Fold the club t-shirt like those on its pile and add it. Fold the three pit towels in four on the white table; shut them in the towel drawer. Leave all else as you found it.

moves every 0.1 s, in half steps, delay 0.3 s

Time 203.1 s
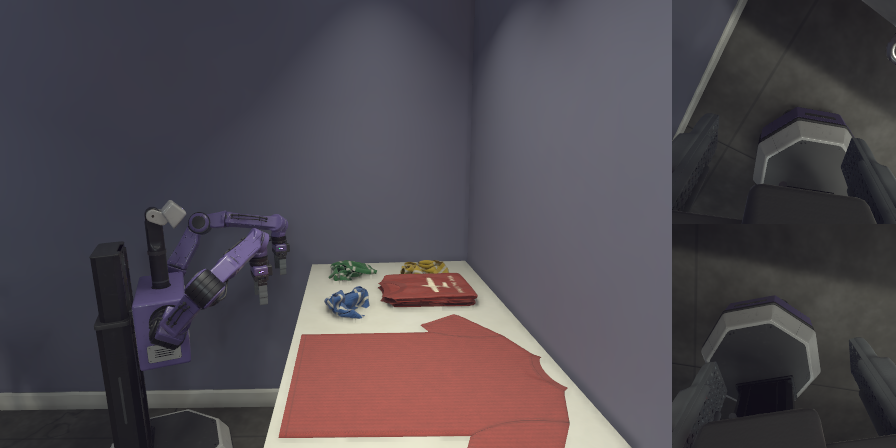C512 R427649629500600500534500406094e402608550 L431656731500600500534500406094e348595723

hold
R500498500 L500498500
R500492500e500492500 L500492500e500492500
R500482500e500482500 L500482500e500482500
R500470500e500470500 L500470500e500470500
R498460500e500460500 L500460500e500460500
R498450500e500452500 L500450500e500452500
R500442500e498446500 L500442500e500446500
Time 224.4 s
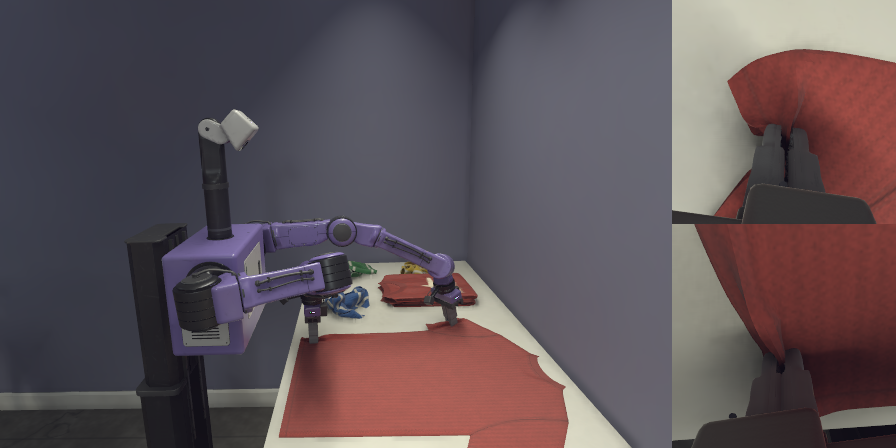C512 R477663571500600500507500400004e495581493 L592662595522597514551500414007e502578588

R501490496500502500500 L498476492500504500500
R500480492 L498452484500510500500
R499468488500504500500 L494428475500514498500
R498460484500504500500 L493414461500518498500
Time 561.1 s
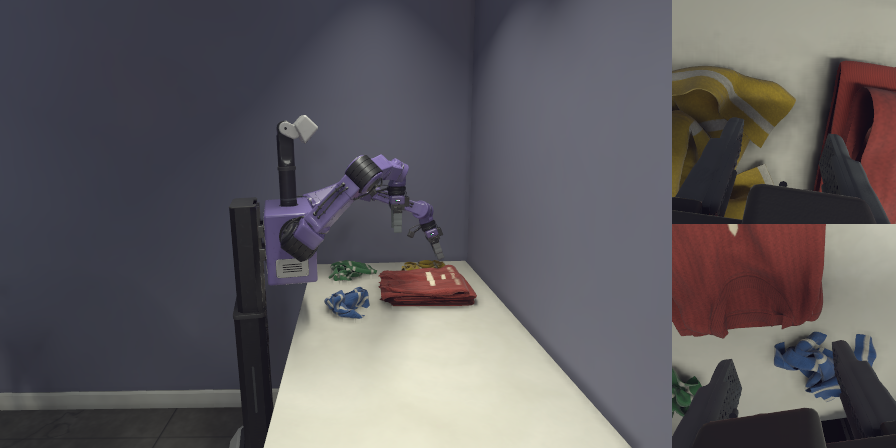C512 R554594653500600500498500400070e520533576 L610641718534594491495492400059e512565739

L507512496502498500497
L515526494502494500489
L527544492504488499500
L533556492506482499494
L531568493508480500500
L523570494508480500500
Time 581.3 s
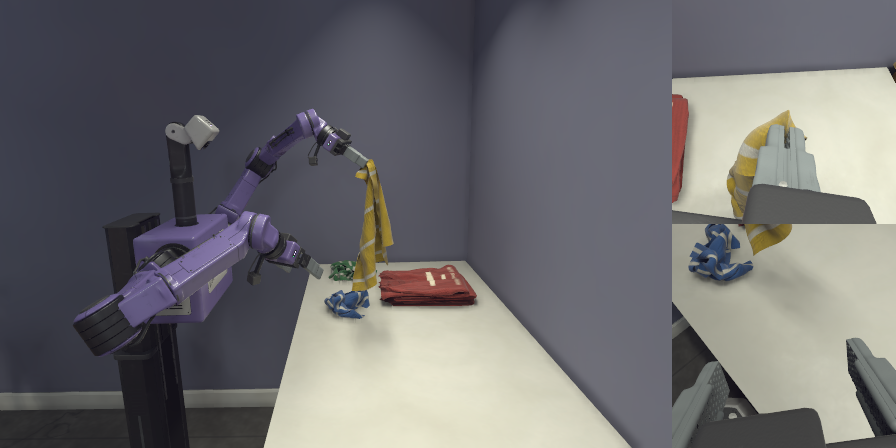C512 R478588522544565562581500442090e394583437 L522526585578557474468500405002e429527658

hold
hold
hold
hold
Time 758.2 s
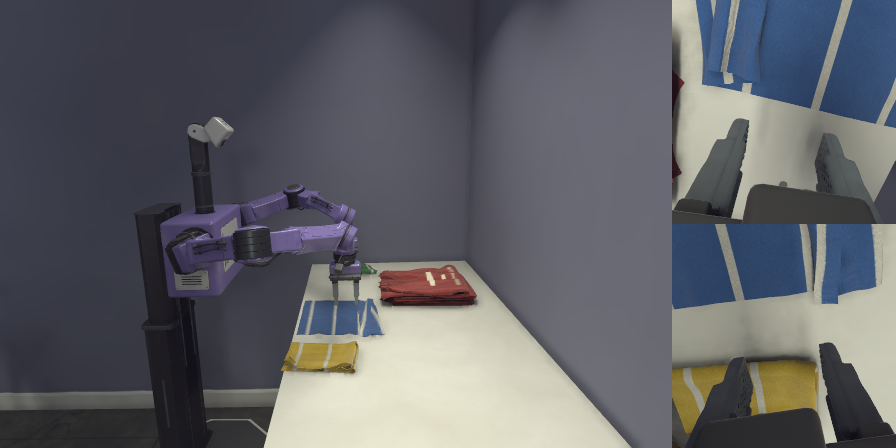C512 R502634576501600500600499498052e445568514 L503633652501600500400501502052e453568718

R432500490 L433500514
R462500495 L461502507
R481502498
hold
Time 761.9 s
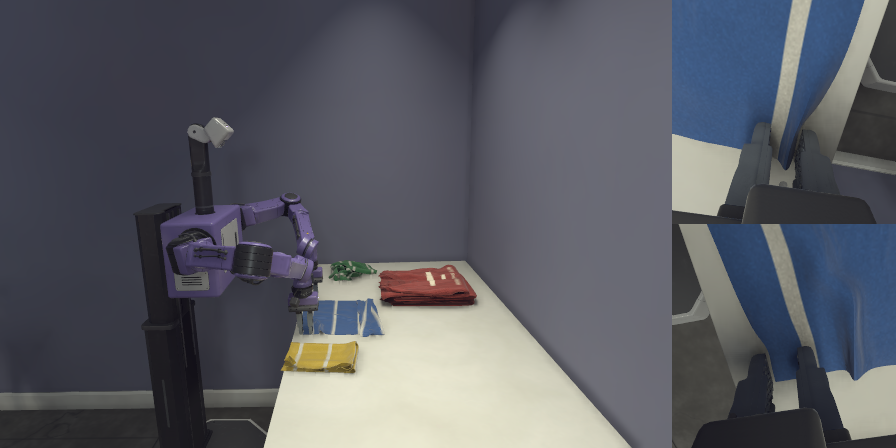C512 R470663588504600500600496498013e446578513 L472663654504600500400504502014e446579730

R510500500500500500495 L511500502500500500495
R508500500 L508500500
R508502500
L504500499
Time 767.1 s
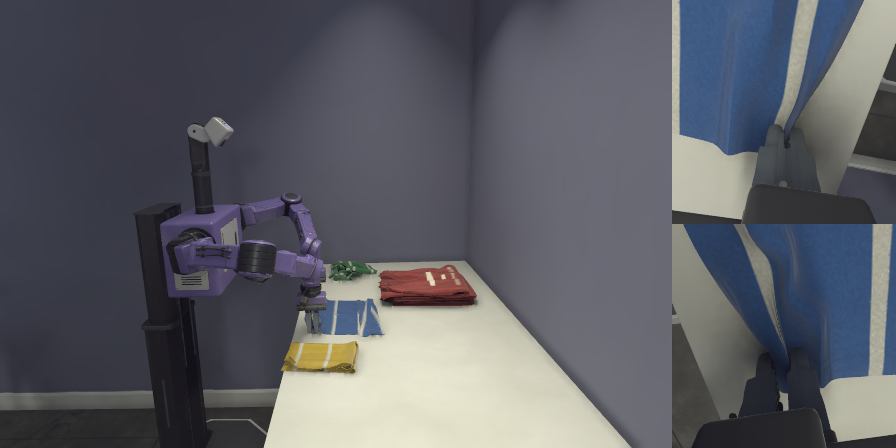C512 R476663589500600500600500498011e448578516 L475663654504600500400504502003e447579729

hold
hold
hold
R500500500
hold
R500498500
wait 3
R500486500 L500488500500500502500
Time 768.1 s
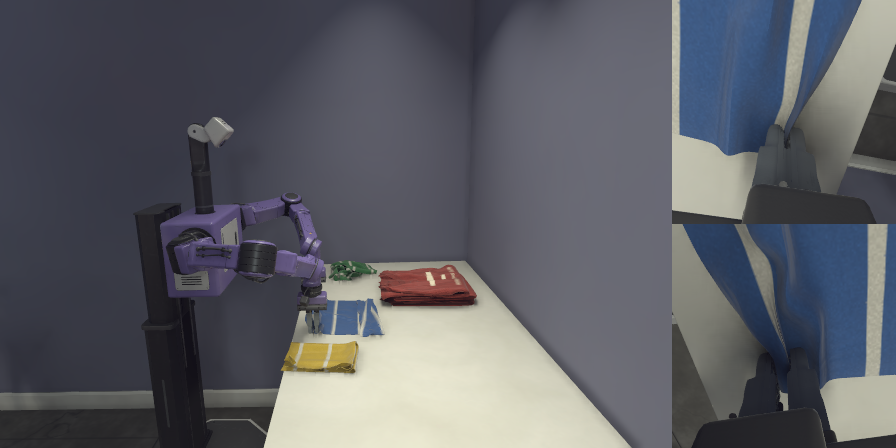C512 R476663589500600500600500498011e449577516 L475663654504600500400504502003e447579729

R498472500e494492493 L502472500
R498452499 L504450499501500504500
R500440498 L504436499e493476504
R501430498 L508428498
R505426497 L509426496499500502500
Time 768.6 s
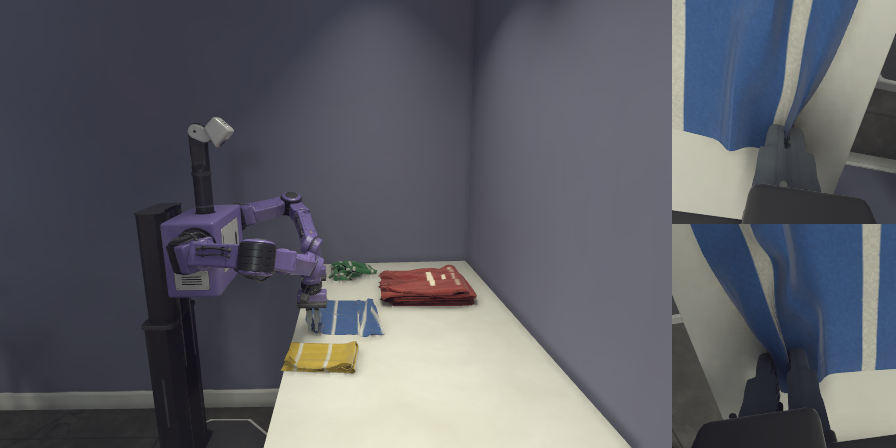C512 R476660589500600500600500498011e448577515 L475661654503600500400503502003e447578729

R509426494 L513424495
R510426491e486470493 L515424492
R510426491e486472493 L515424492500500502500
R510426491e486472495 L517426492
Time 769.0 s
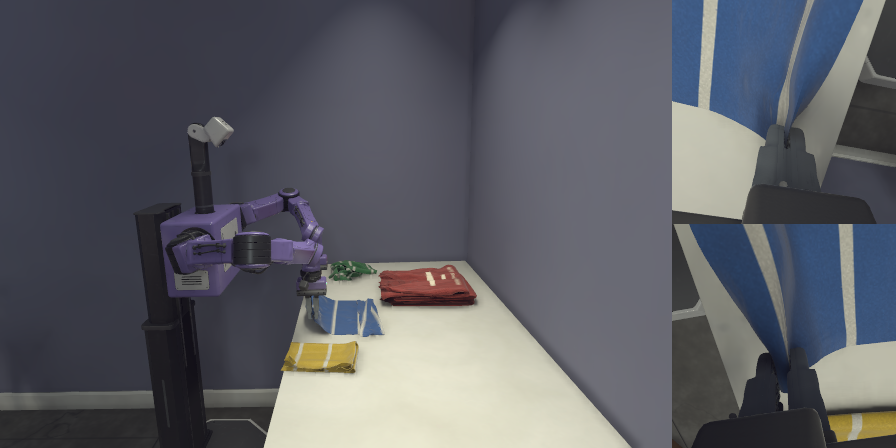C512 R476650589500600500600500498011e446571514 L476650654502600500400502502003e446573730

R511424493e487470499 L517426492500500502500
R511428493 L515428492
R509440494 L513440493500500502500
R507454494 L509456496
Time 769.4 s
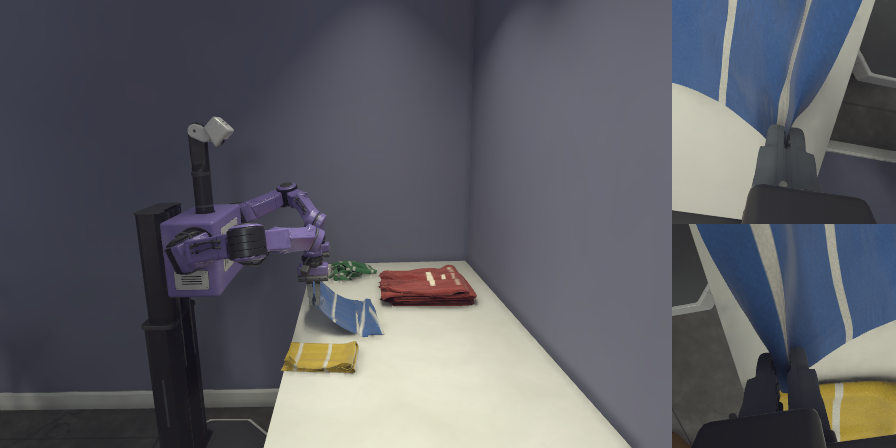C512 R478638587500600500600500498011e444566512 L478638653501600499400501502003e445567729

R503474497 L505474497
hold
hold
hold
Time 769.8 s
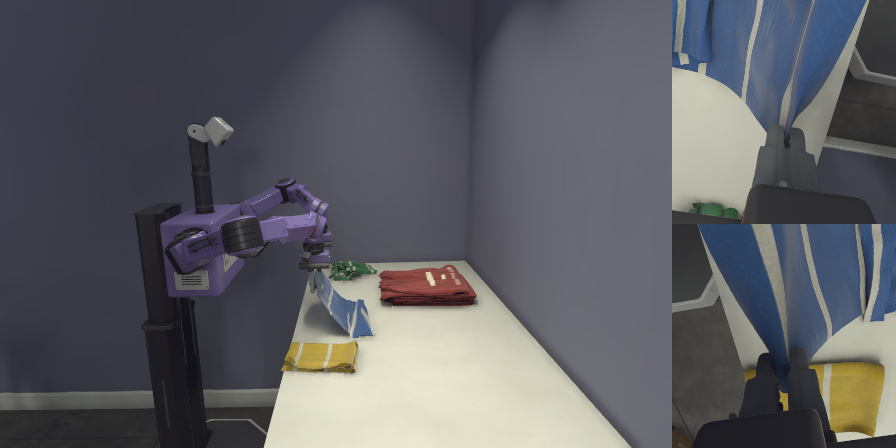C512 R480627586500600500600500498011e441561512 L481627652500600500400500502003e445562727

hold
hold
hold
hold
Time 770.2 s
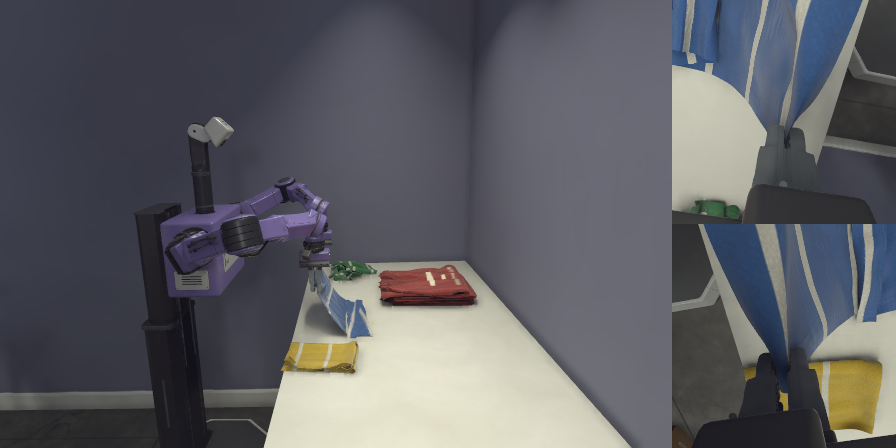C512 R480626586500600500600500498011e441561512 L481626652500600500400500502003e444561727

hold
R500480498 L500482500e498498500
R499458496 L500458498e496488499
R499428496 L499430496e491474496
R499410494 L497410495e487460491
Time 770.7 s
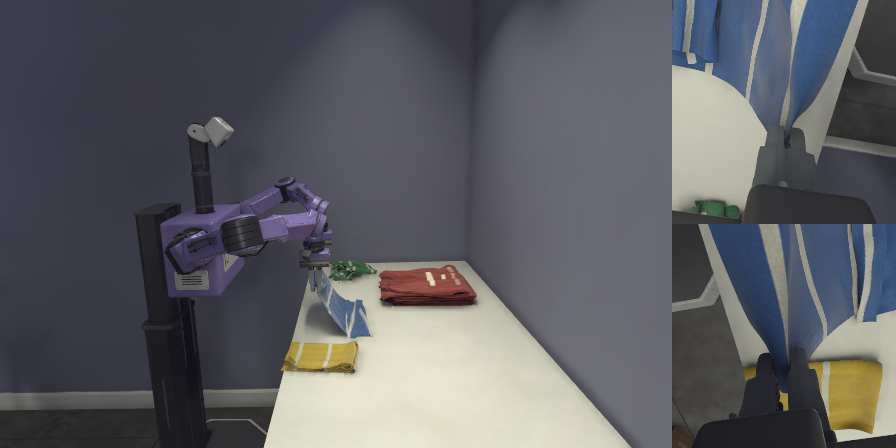C512 R480626586500600500600500498011e441561512 L481626652500600500400500502003e444561727

R496398493 L496398493e485454489
R496392493 L496392493e484452485
R496392493 L494390493e484450483
R496392493 L494392493e483450481
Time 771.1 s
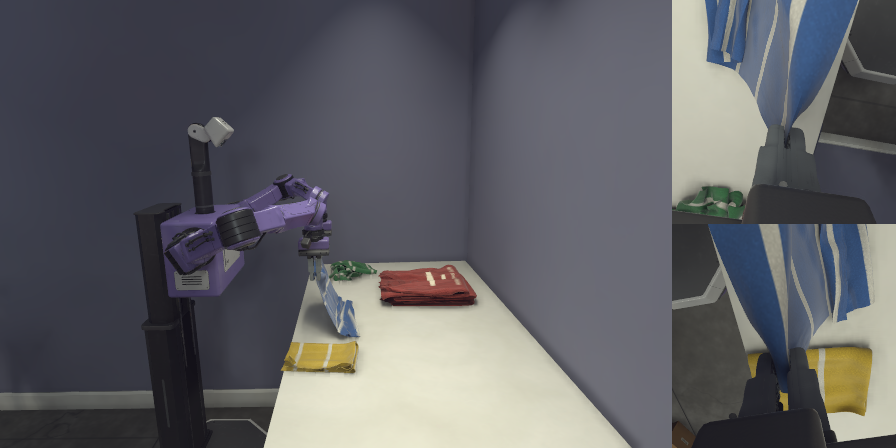C512 R480614585500600500600500498011e439557512 L481614651500600500400500502003e443558726

R494392493 L494392493e481450480
R490392494 L492392492e480450476
R486392493 L486392493e476450477
R480394494 L480394492e474450477
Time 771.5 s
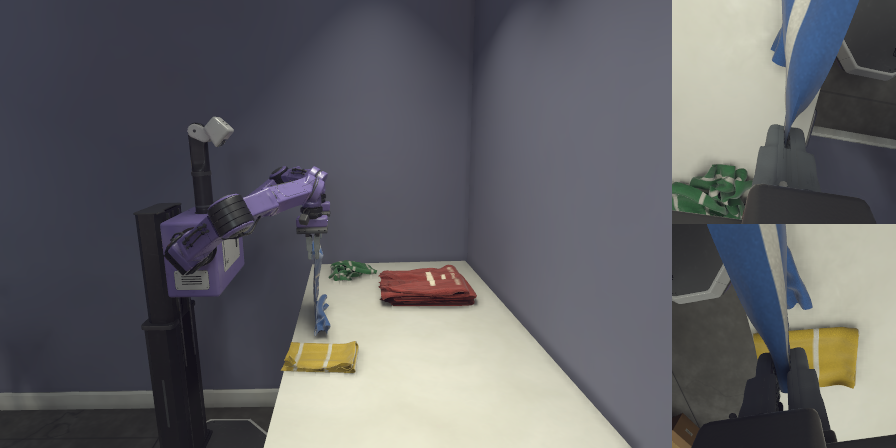C512 R479596584500600500600500498011e435549513 L480596650500600500400500502003e440550724

R472396494 L472396494e470452478
R466398494 L466398494e466452477
R459398493 L459400493e462452478
R457404494 L457404494e460454477
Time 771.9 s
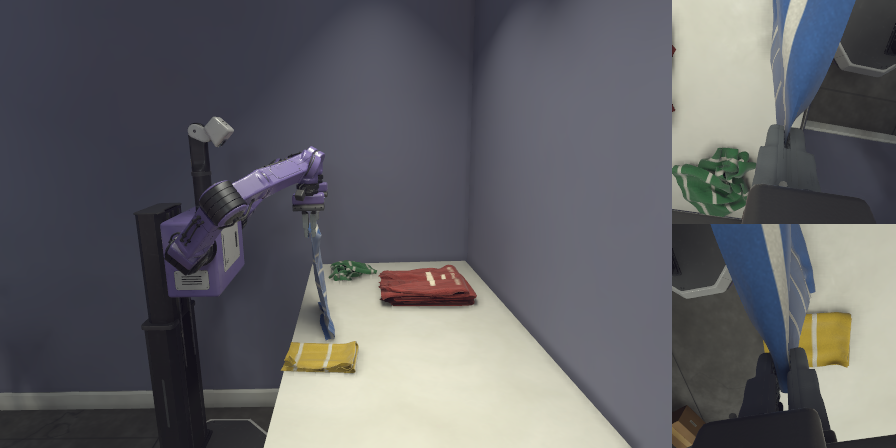C512 R477580583500600500600500498011e430541515 L478580649500600500400500502003e437541720

R462420495 L462420495e465462482
R472444496 L470442497
R485468497 L484468500
R494486499 L494486499
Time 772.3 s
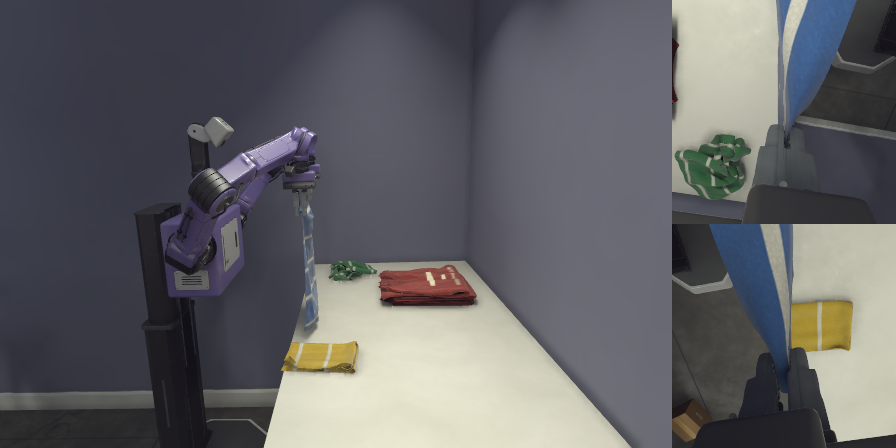C512 R470561582500600500600500498011e423534518 L471561648500600499400500502003e431533716

hold
hold
hold
hold
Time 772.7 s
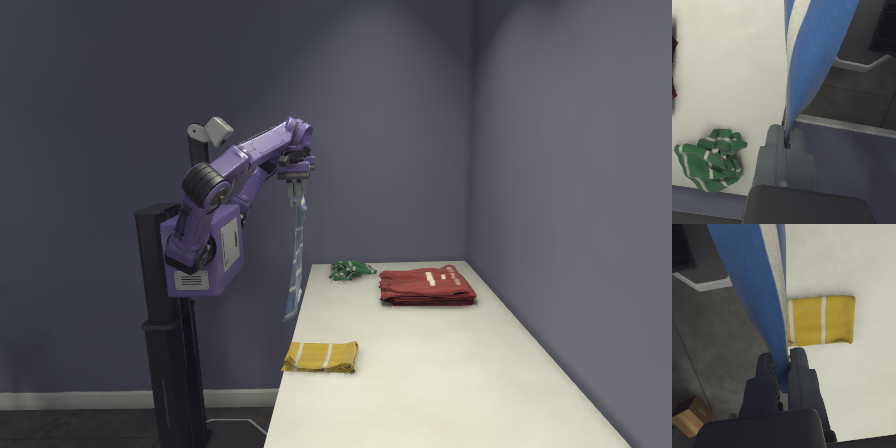C512 R468556581500600500600500498011e420531519 L468556647500600500400500502003e427530714

hold
hold
hold
hold
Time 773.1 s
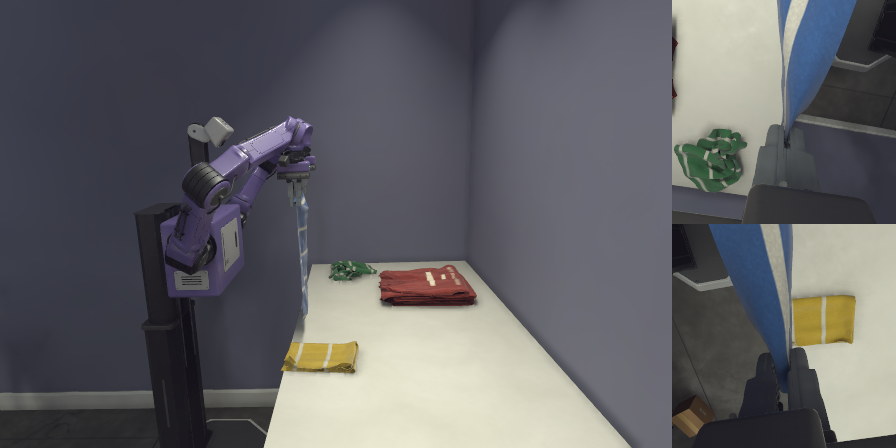C512 R467556581500600500600500498011e420530519 L468556647500600500400500502003e427530714

hold
hold
hold
hold
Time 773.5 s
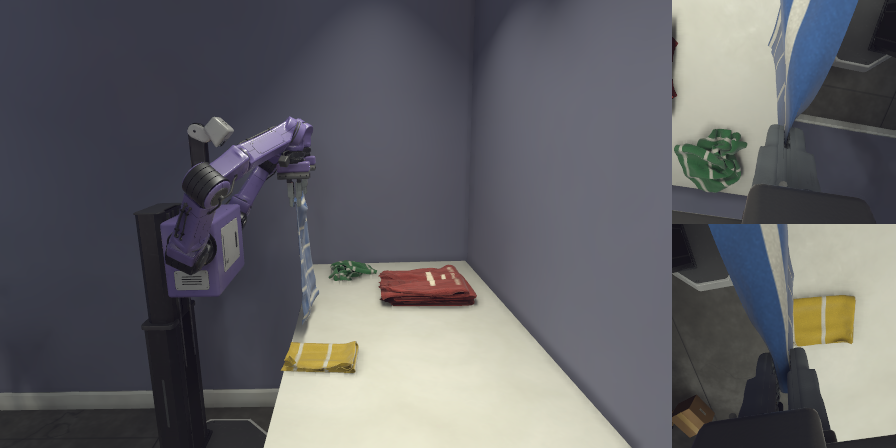C512 R468556581500600500600500498011e420530519 L469556647500600500400500502003e427530714

hold
hold
hold
hold
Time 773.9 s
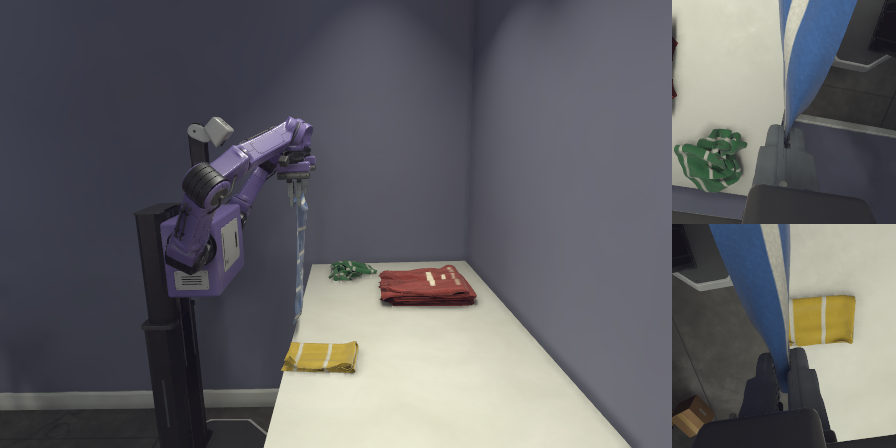C512 R468556581500600500600500498011e420530519 L469556647500600500400500502003e427530714

hold
hold
R490514500 L490514500
R482530500 L482532500
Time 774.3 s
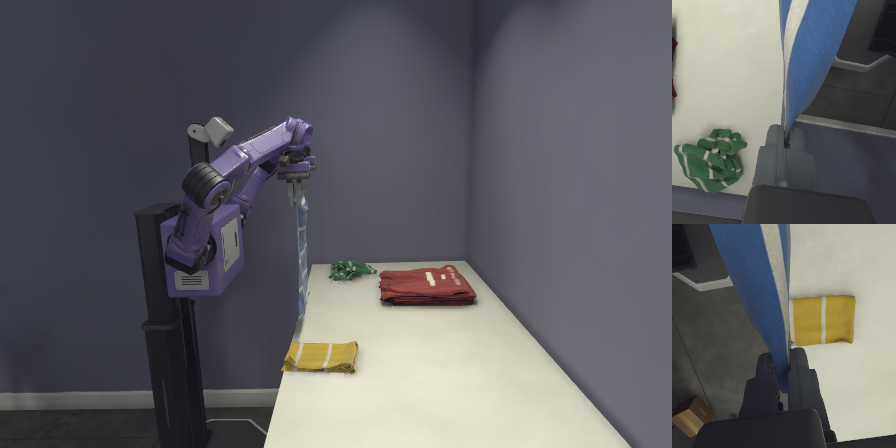C512 R468556581500600500600500498011e420530519 L469556647500600500400500502003e427530714

R486556501 L486556501
R502574500 L502576500
R527584500e534540478 L527584500e535538518
R547586499e544542485 L549586499e544542512
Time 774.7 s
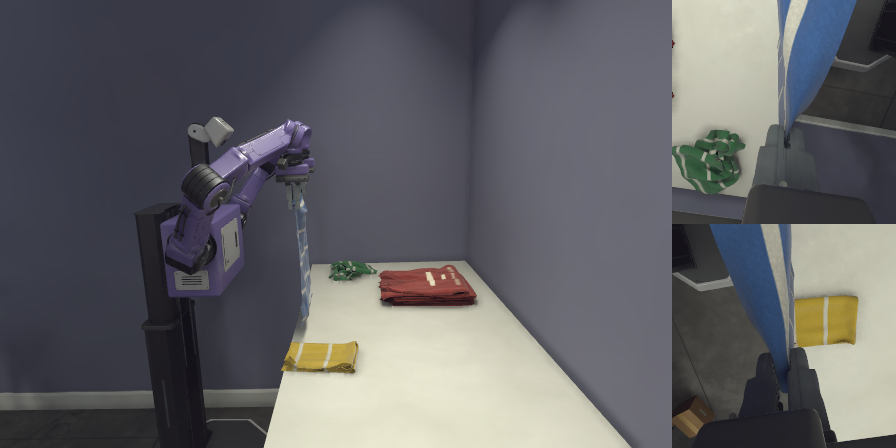C512 R466559581500600500600500498011e419531518 L467559647500600500400500502003e427530716

R561584498e548542493 L562582500e546542503
R566580499e547540499 L566580499e545540500
R567576498e546540503 L566576499e544540496
R570572500 L569572498e545540491
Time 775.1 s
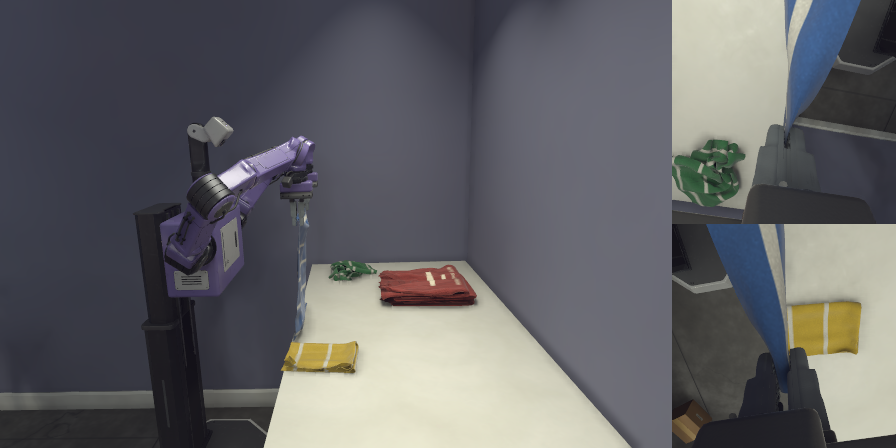C512 R470572581500600500600500498011e424537514 L471572647500600500400500502003e431536719

R572570499 L574570499
R576570498 L576570498
R576570498 L576570498
R576570498 L576570498
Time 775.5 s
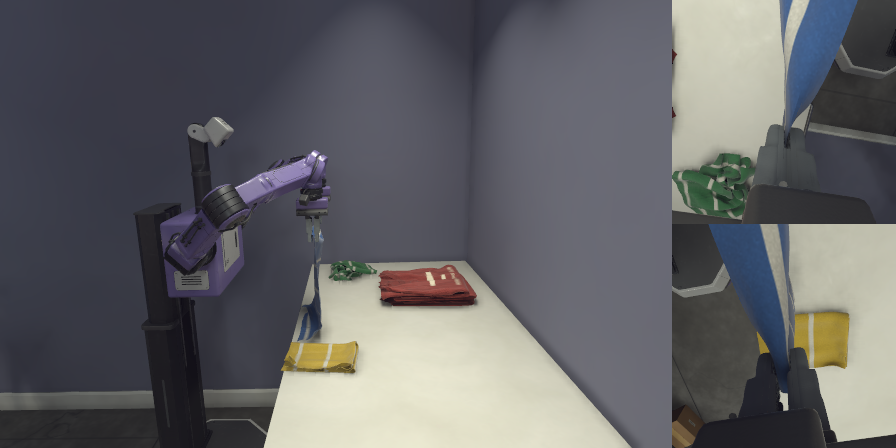C512 R482585581499600500600501498011e432543515 L483585647499600500400499502003e439542718

R576570498e544542520 L574570499
R576570498e544544522 L574570499
R576570498e543546525 L576570498e540546476
R574570499 L575570496e539548472
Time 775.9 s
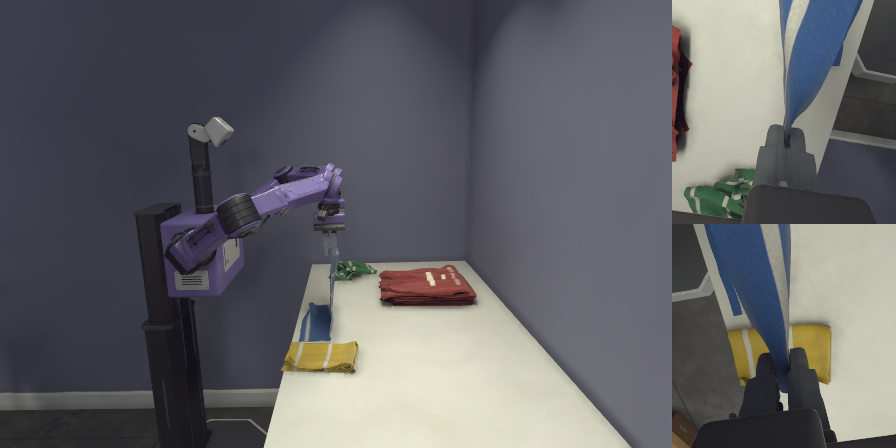C512 R494597581499600500600501498011e439549517 L495597647499600500400499502003e446549715

R573570497 L574572499
R572572499 L572572499
R572572499 L572572499
R564570499 L564570499
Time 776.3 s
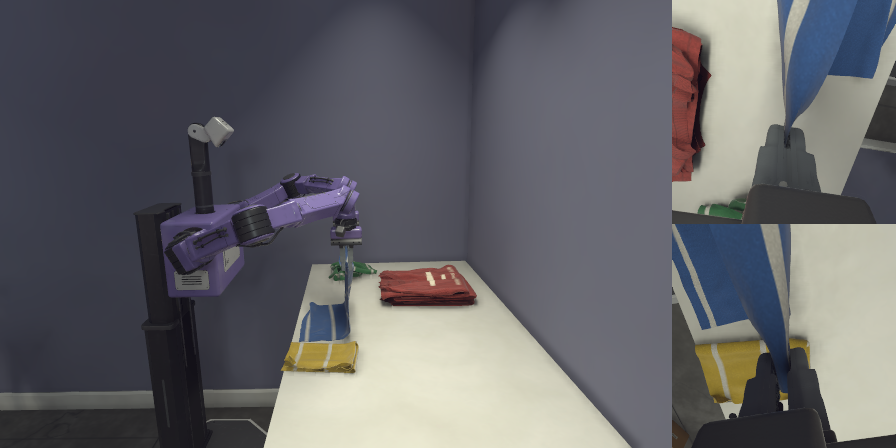C512 R507609581499600500600501498011e446557522 L508609646499600500400499502003e453556711

R527560500501500496500 L526560498499500496500
R482546500500500492500e492520473 L479546499500500492500e495520530
R436532501500500490500e472506445 L436530501500500490500
R412522500500500490500e464500437 L412522500500500490500
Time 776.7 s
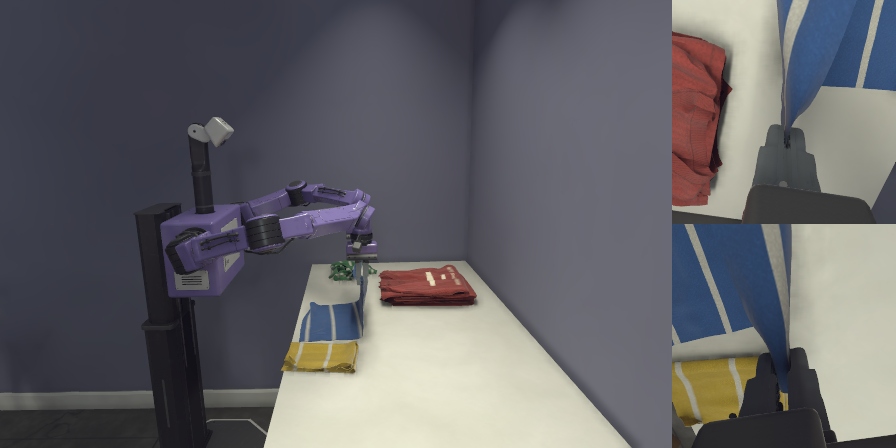C512 R517620581499600500600501498011e452564527 L518619646499600500400499502003e458563705

R402520501500500492500e461496439 L402522503500500492500
R406522502501500494500e462500445 L406524502501500494500
R422520502 L422520502499500496500
R441514502500500498500 L441514502500500498500
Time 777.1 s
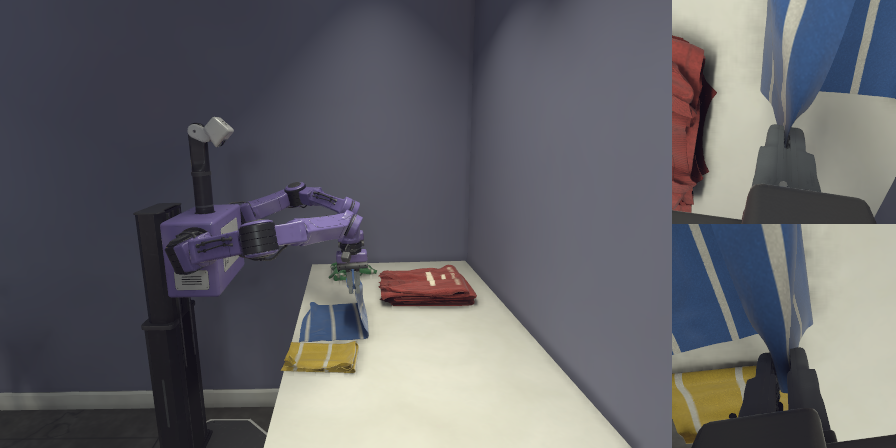C512 R508627581505600500600495498011e449566521 L510627646505600500400505502003e456565711

R465508500 L465508500
R484504500
R496502501500500500500 L496502499500500500500
hold
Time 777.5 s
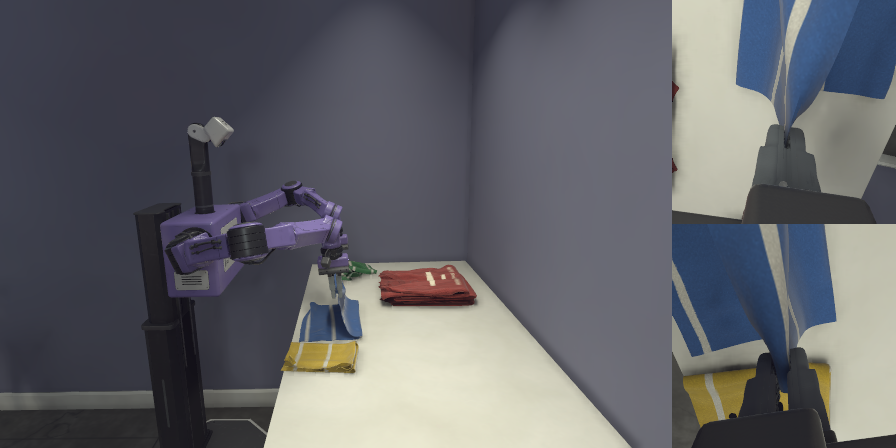C512 R496630581508600500600492498011e444566513 L497630647508600499400508502003e452565719

R500500500
hold
hold
hold
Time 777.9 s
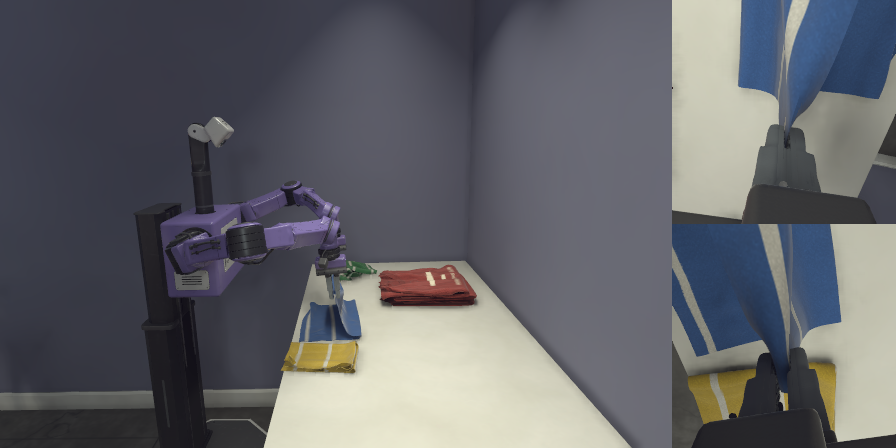C512 R495630581508600500600492498011e443565512 L496630646508600499400508502003e451564720

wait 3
R500478500 L500480500
R500456500500500502500 L500456502500500502500
R500426500501500504500 L500426502501500504500
R498406500499500506500e492460510 L498404500501500506500e488460493
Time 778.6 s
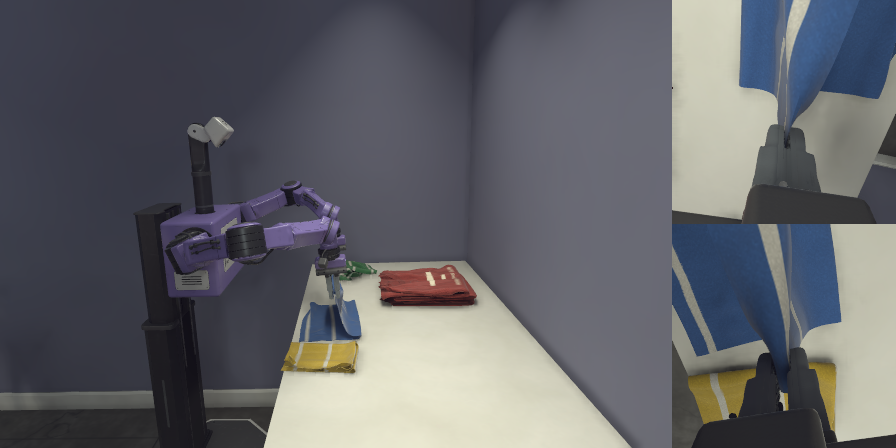C512 R495630581508600500600492498011e443565512 L496630646508600499400508502003e451564720

R494392499499500506500e488456511 L492392500499500506500e486456491
R486388501499500506500e486452511 L485388499499500506500e483454490
R476390502499500506500e480450509 L475390500499500506500e478450493
R466392502499500506500e475448508 L466392502501500506500e474448494
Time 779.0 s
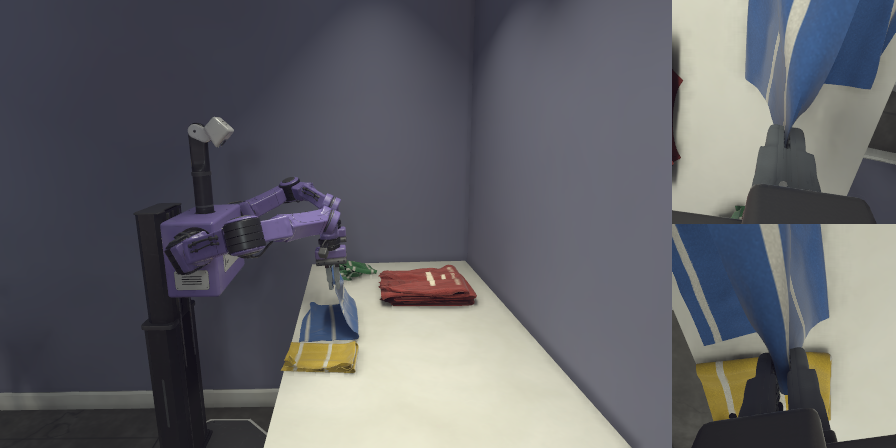C512 R495620581507600500600493498011e442561513 L496620647507600500400507502003e450560719

R457394500e470450505 L457394502501500506500e470448495
R453394501501500504500 L451396501501500506500e468450495
R449396500501500504500 L449398500
R445400501499500506500 L445400501499500506500
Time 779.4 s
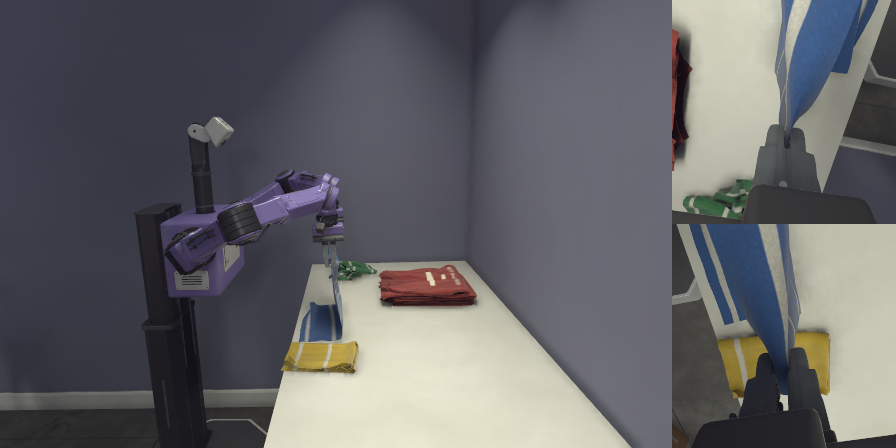C512 R492602581503600500600497498011e439553515 L493602647504600499400504502003e446552718

R441402502 L441402502
R439404502 L439402502
R435406503e454456505 L434406501e454456497
R431410502e453460503 L431410502e452458497
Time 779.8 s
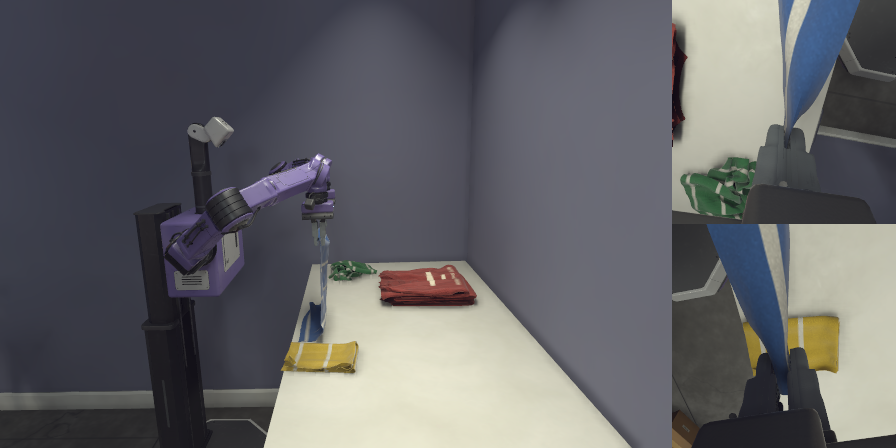C512 R484585581501600500600499498011e433544515 L485585647501600500400501502003e440543718

R424418500 L424420502e449462502
R416432500 L416432501e446466505
R404460502 L404460502e446478517
R398490504 L398490502e451490526
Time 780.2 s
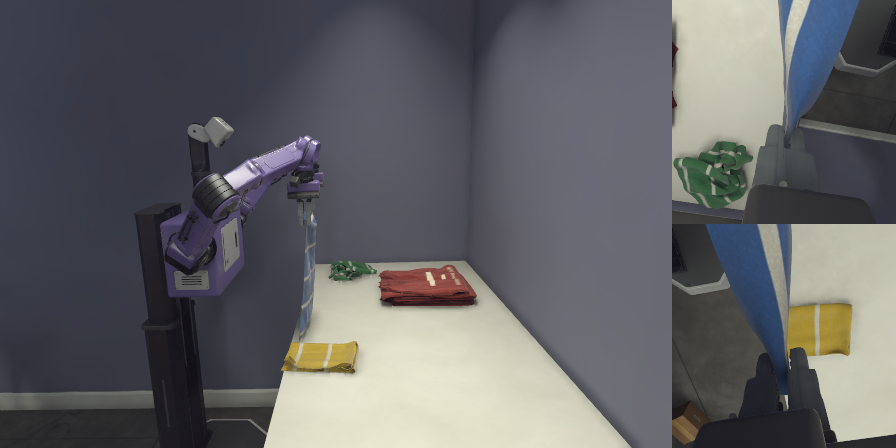C512 R473569582500600500600500498011e425536516 L474569647500600499400500502003e432535717

R416532501 L414532502e471508534
R440564500 L441564502
R471572499 L471572501
R490562500 L490562500
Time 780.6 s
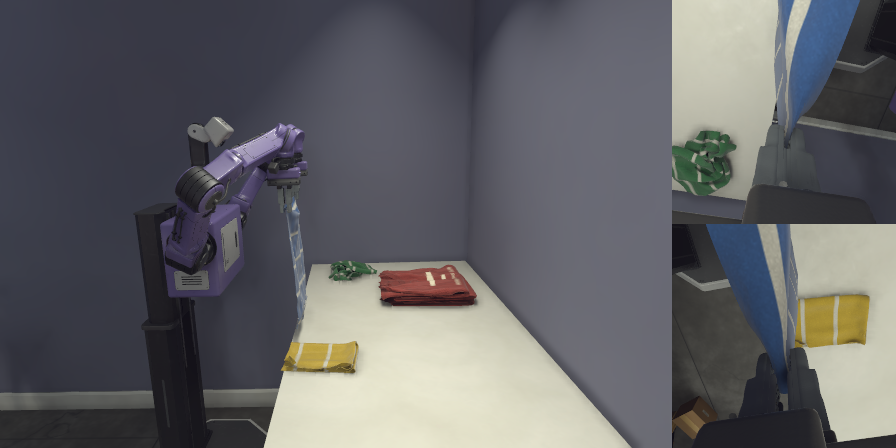C512 R460560582500600500600500498011e416532514 L461560647500600499400500502003e423531719

R498538500 L498538500
hold
hold
hold
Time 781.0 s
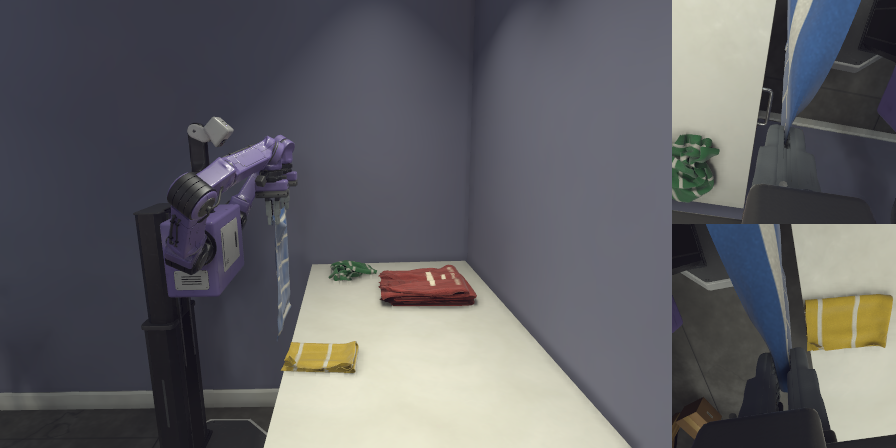C512 R450570582500600500600500498011e414536509 L451570648500600500400500502003e422534724

hold
hold
hold
hold
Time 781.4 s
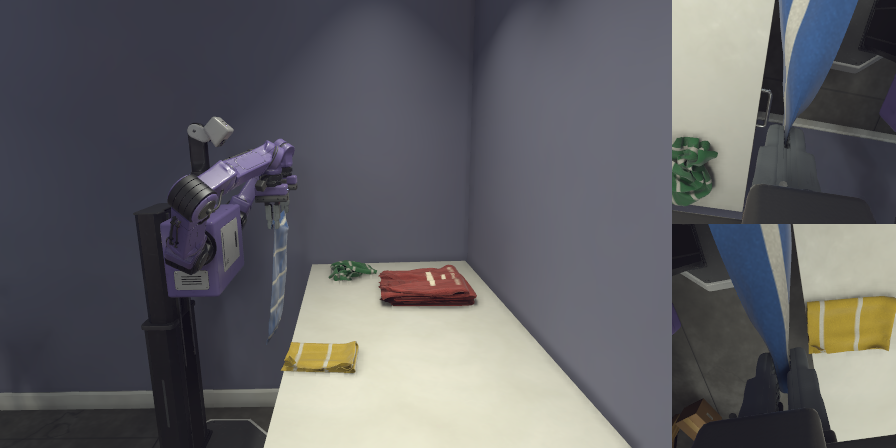C512 R450573582500600500600500498011e414537508 L451573648500600499400500502003e423535725

hold
hold
hold
hold
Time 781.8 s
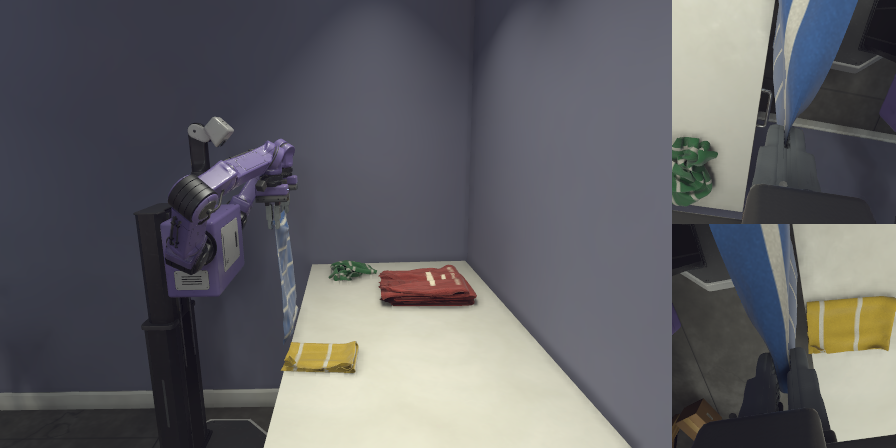C512 R450573582499600500600501498011e414537508 L451573648500600499400500502003e423535725

hold
hold
hold
hold
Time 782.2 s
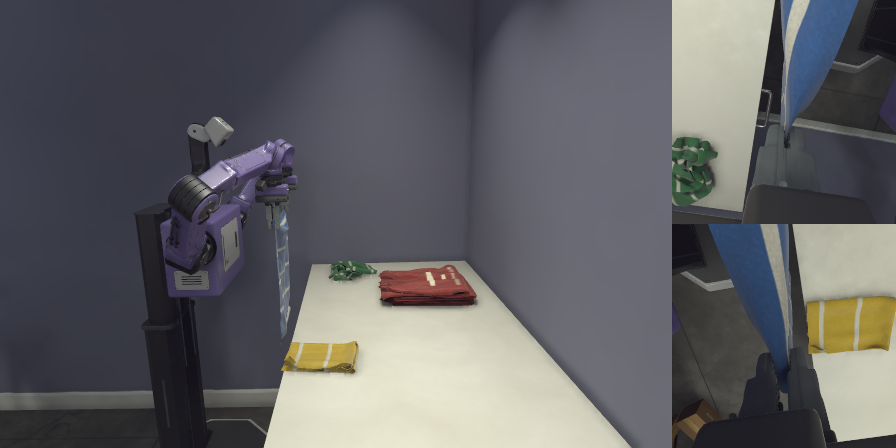C512 R450573582500600500600500498011e414537508 L451573648500600499400500502003e423535725

hold
hold
hold
hold
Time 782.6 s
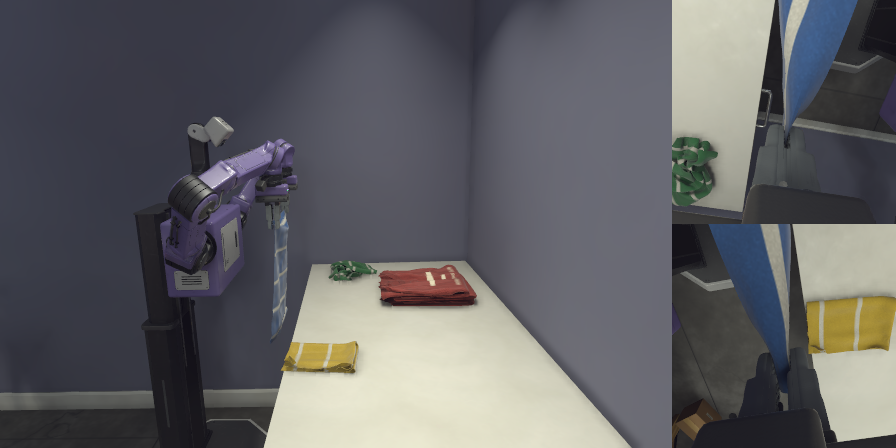C512 R450573582500600500600500498011e414537508 L451573648500600499400500502003e423535725

R516502500 L516500498
R535502500 L534502498
R561504498 L561504498
R580506497 L580506499e537510481
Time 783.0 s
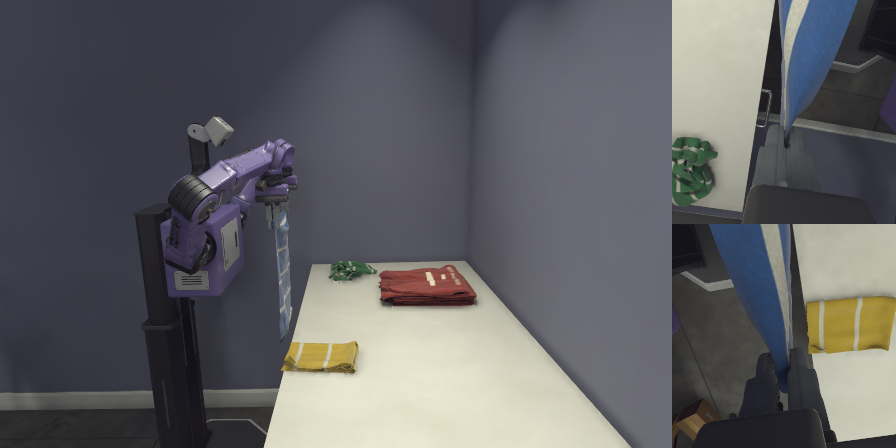C512 R450573582500600500600500498011e414537508 L451573648500600499400500502003e423535725

R590510497 L590508499e542512478
R592512499 L592512499e544514477
R592512499 L592514499e543512475
R592516499 L592516499e543514473
